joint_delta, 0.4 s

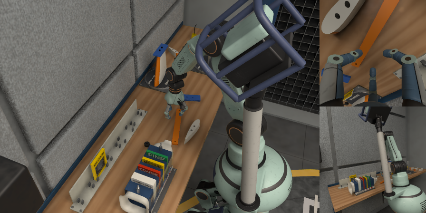R joints 25 14 126 10 31 -48, 327 -155 70, 2 1 -100, 96 27 2, 56, tips 0 -36 147, 31 18 146, -31 18 147. Torso joints 227. Base. Camera -30 873 1148, 28 -67 -69, -92 -39 0

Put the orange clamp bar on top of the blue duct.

R514542523519440464501t500499501i500501500m500500500 B500500500
